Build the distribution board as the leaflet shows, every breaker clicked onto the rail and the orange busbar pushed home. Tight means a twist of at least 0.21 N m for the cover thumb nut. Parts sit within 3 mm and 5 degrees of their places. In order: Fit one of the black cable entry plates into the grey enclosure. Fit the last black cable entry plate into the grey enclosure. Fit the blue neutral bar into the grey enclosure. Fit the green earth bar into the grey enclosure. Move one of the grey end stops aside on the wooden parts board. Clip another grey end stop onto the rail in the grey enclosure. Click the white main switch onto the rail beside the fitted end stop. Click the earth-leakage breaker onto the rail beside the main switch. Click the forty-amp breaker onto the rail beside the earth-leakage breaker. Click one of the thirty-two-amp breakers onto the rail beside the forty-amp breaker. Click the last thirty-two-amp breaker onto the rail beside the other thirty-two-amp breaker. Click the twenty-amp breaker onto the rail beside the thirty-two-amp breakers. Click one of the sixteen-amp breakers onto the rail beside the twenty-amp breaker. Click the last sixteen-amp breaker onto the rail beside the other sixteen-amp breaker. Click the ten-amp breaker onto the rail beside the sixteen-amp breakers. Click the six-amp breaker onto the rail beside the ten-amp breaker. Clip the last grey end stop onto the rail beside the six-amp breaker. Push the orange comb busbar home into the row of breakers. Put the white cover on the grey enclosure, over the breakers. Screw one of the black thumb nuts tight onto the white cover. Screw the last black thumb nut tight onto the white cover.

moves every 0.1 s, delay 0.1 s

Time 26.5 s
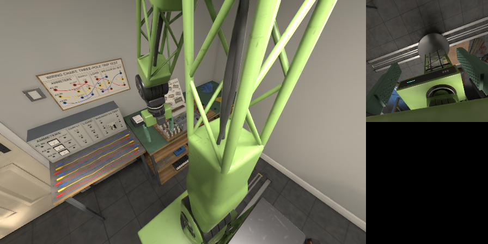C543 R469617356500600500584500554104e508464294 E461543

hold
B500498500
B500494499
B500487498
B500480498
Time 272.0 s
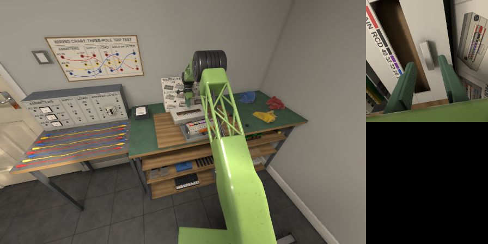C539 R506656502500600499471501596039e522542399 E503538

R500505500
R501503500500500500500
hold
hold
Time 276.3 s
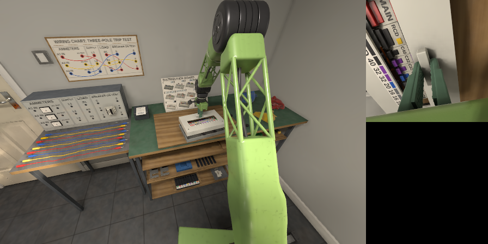C539 R527650453500600500468500595013e535507369 E503538

hold
R500501500
R500503500
R500505500
R500504500499500500500
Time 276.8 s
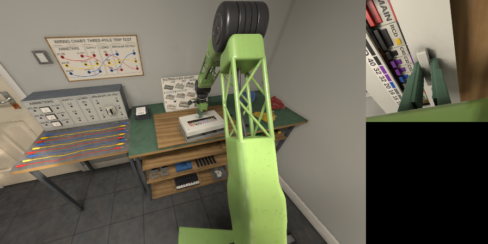C539 R527651453500600500468500595013e535508370 E503538

R500504500
R500504500
R500504499
R500504499
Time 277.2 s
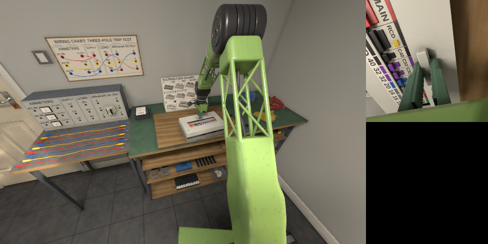C539 R527654453500600500468500595013e535509371 E503538

R500503500
R501504500
R500504500
R500504500
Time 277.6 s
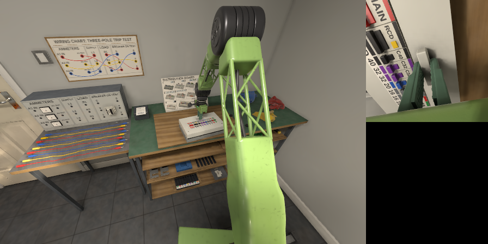C539 R527656453500600500468500595013e535510373 E503538

R500504500
R500504500
R500504500
R500504500
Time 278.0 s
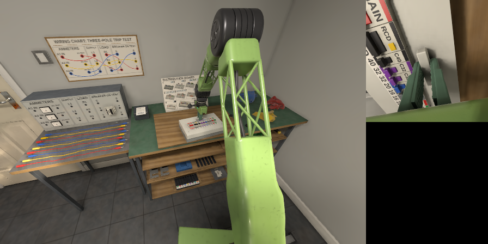C539 R527658453500600500467500595013e535511374 E503538

hold
hold
R500499500
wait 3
R500500500500500500510
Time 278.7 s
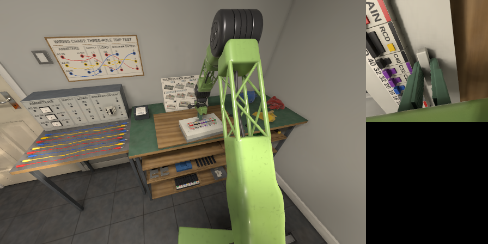C539 R527659453500600500467500595013e534511374 E503538

R500500500500500500505
hold
R500494500
R500485500
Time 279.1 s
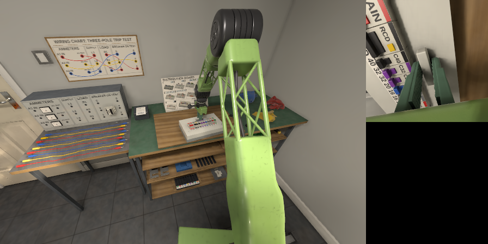C539 R527659453500600500467500595019e534511374 E503538

R504478502500499500500
R509476504500498500500
R522479510500496500500
R535484516500494500500
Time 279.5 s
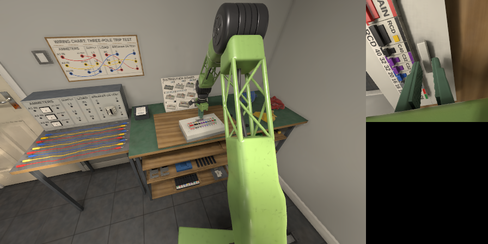C539 R529650454500600500466500594019e536508370 E503538

R544493520500493500500
R546498521500492500500
R547501522500492500500
R547503522500492500500
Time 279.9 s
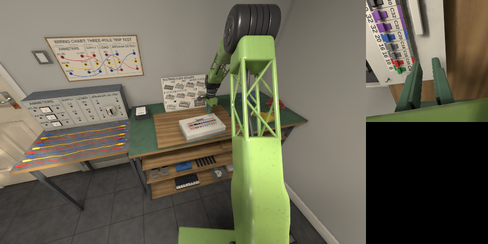C539 R549646463500600500455500589019e549511374 E503538

R547506521500492500500
R547508521500492499500
R546509522501492499500
R545511521501492500500
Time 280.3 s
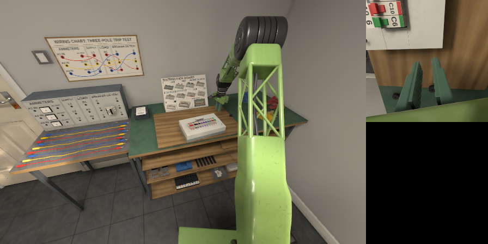C539 R567648471500600499446501584019e558516379 E503538

R546513520500492500500
R545516521500492500500
R541519519501493500500
R538521517501494499500
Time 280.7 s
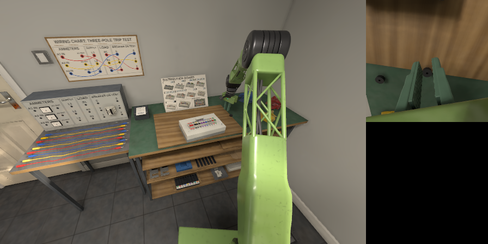C539 R587654480500600499436500577019e569526387 E503538

R529521513500495499500
R519521509500496500500
R509517505
R503512502
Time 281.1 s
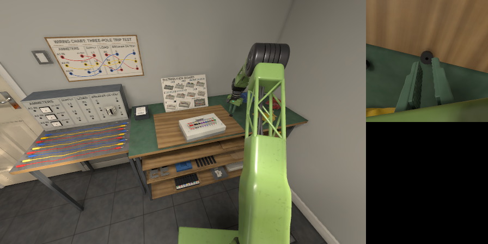C539 R600664486500600499430500571019e578537394 E503538

R500507500
R500504499
hold
hold
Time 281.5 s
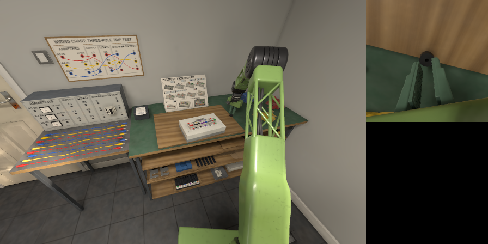C539 R600667487500600500430500571019e578538394 E503538

R500500500
hold
R500500500500500500520
hold
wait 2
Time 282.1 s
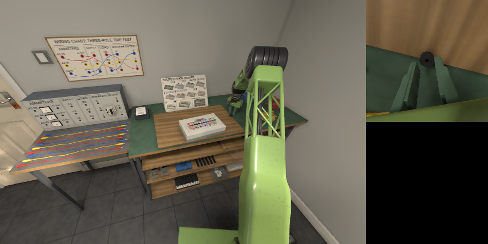C539 R600667487500600500430500571033e578538394 E503538

hold
R500504500
R500510500
R500512500
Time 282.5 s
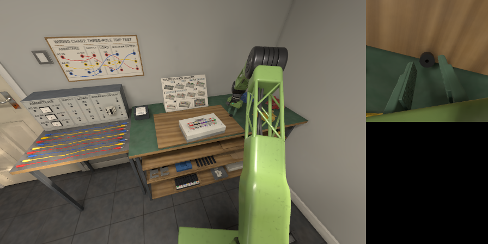C539 R600668487500600500430500571039e578538394 E503538

R500511500
R500508500
R500506501
R500503500
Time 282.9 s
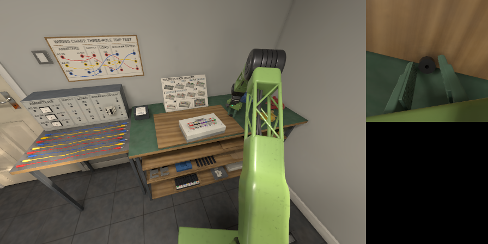C539 R600672487500600500430500571039e579540396 E503538

R500501500
hold
hold
R500500500500500500480
hold
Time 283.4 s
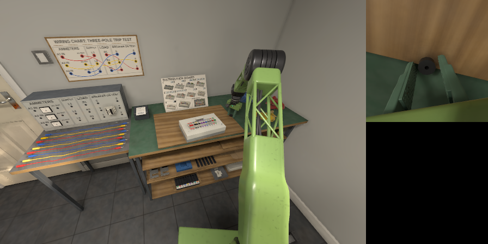C539 R600673487500600500430500571039e579541396 E503538

hold
hold
hold
hold
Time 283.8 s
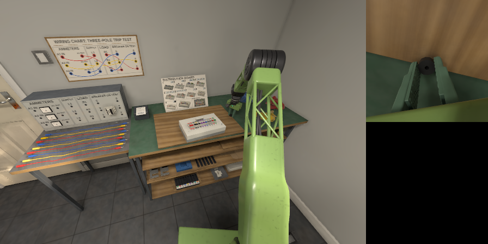C539 R600673487500600500430500571025e579541396 E503538

R500499500500500500490
R499492500
R498484499
R489476492500498500500
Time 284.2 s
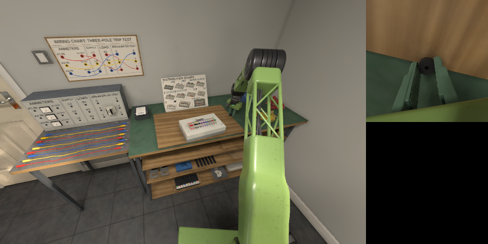C539 R600670487500600500430500571025e578540396 E503538

R478472483500495500500
R468471475500492500500
R462475471499491500500
R459480469499491500500
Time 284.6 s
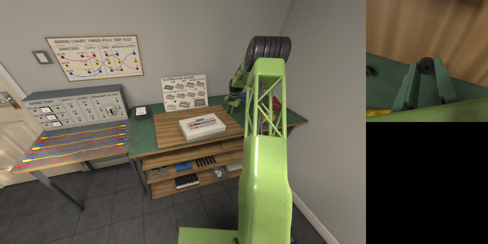C539 R590659479500600500424500565025e572529388 E503538

R458482468499490500500
R458484468499490501500
R457486468500490501500
R457487467500491500500
